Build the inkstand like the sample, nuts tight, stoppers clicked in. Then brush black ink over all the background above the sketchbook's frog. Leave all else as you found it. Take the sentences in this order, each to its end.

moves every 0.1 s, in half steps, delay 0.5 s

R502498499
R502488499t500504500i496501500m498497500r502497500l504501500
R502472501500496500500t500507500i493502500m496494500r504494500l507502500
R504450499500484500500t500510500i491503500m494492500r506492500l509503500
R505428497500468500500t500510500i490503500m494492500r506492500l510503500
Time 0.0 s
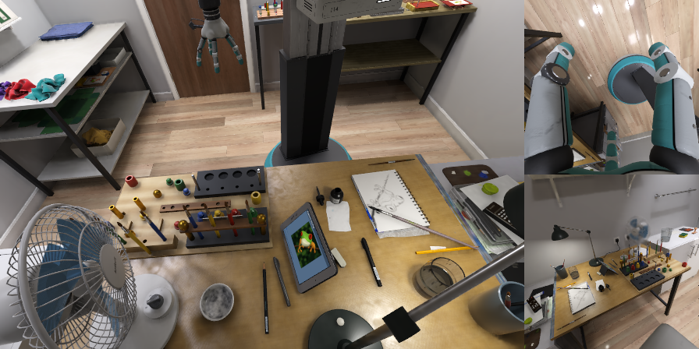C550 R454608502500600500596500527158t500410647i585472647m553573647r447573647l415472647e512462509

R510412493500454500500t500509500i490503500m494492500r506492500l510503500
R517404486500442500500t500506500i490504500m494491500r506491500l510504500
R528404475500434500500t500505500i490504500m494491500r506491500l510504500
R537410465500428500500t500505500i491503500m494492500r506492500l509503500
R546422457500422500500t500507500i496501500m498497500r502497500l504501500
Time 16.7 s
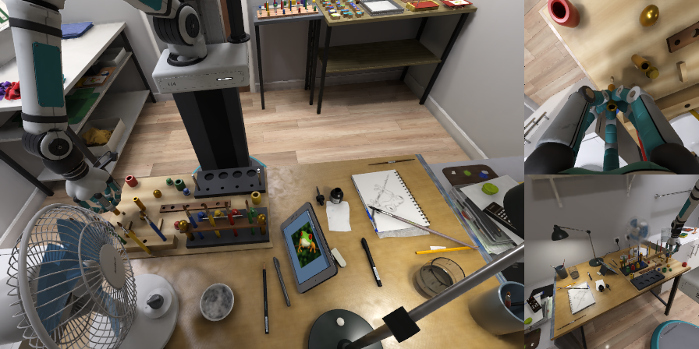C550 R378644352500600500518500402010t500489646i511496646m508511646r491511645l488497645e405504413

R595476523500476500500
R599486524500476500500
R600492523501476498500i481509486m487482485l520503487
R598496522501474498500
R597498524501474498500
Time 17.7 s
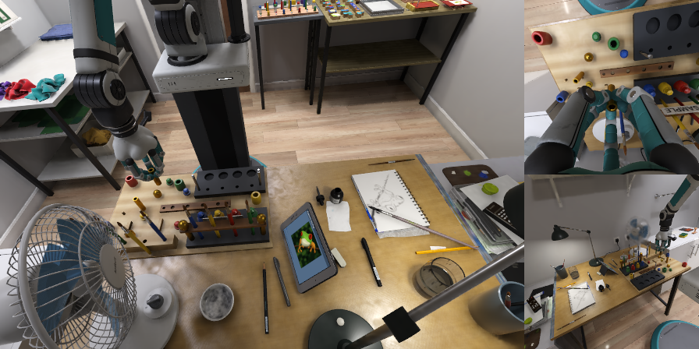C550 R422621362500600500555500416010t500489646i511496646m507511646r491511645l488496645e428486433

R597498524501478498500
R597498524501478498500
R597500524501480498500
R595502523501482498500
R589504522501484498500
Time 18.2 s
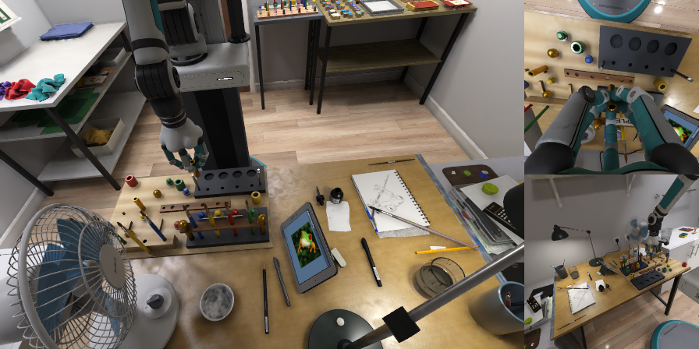C550 R450621368499600500574501433010t500489646i511496646m507511646r491511645l488496645e437484437

R574506517499488498500i481510486m486482485r515486487
R557508512499492498500
R533512509501496498500
R511514505
R501510502
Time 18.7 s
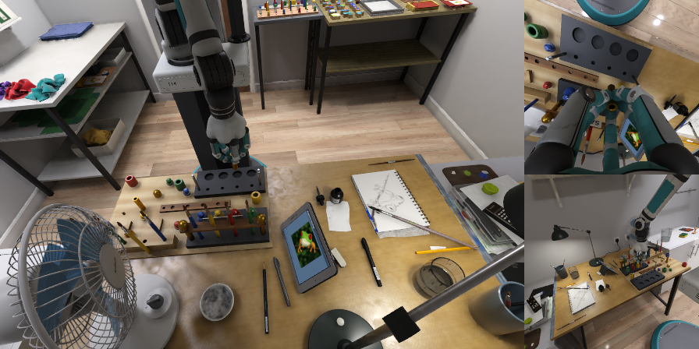C550 R478622374499600500586501449010t500489646i511496646m507511646r491511645l488496645e448485437

hold
hold
hold
R496498501501500498500
R496502499502500494500
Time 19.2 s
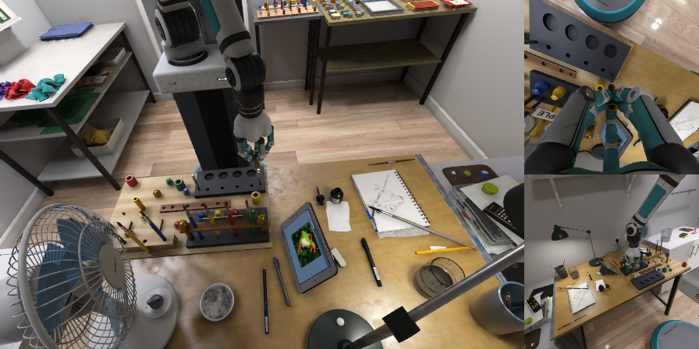C550 R492625377500600500589500455010t500489646i511496646m507511646r491511645l488496645e454488436

R496504499502500494500
R496506499
R498508501
R498510501
R498506501
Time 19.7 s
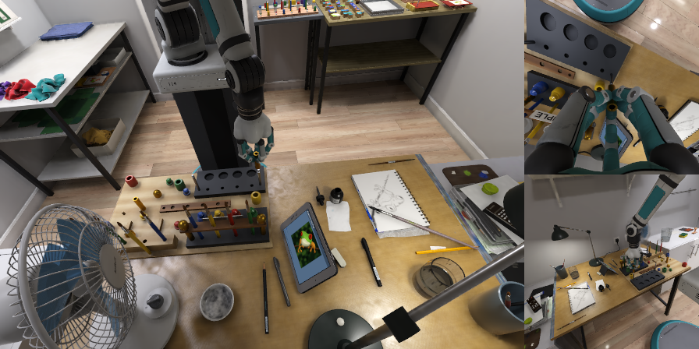C550 R492626377501600501589499455010t500489646i511496646m507511646r491511645l488496645e454488435

hold
hold
R497514503
R499530504
R499540502
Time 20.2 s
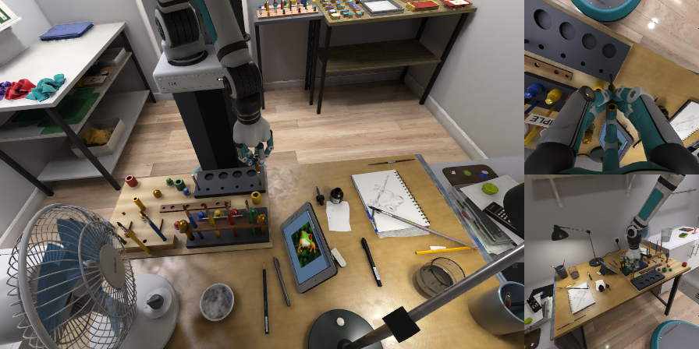C550 R492629377503600501589498455010t500489646i511496646m507511646r491511645l488496645e454489433

R498546501
R497546503
R497540503
R497528503t499513492m487481485l519503488
R497520503
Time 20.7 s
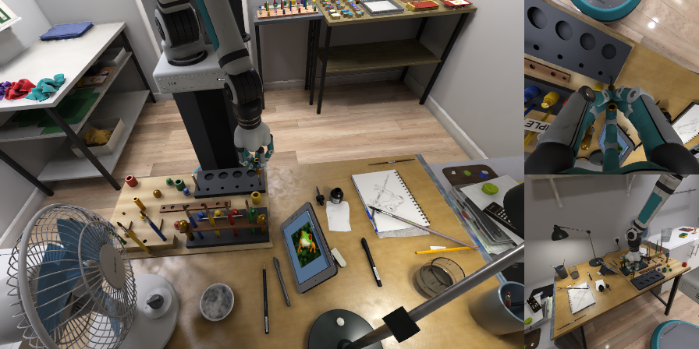C550 R492633377503600501589498455010t500489646i511497646m507511646r491511645l488496645e456491431

R497514503
R497512503
R497506503
hold
hold
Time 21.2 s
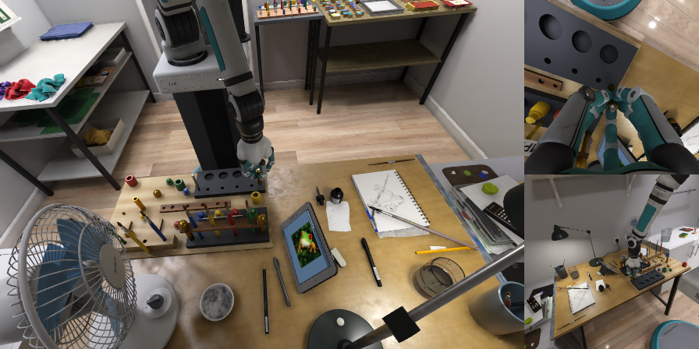C550 R492644376503600501589498455010t500489645i511497646m507511646r491511645l488496645e460496424

R497498503t499510494i486508490m490485489r512489491l515503492
Rt500503498i495503497m496495497r504496497l505501498
Rt500499500i501500500m500501500r500501500l500500499
Rl500500499
Rt500499500m500500499r500500499l500499500
Ri501500499m500500499r500500499l500499499
Rt500497500i503499500m502501500r499502500l498498500
Rt500493500i507497500m504504500r497505500l494497500
Rm505505500r496506501l493497501
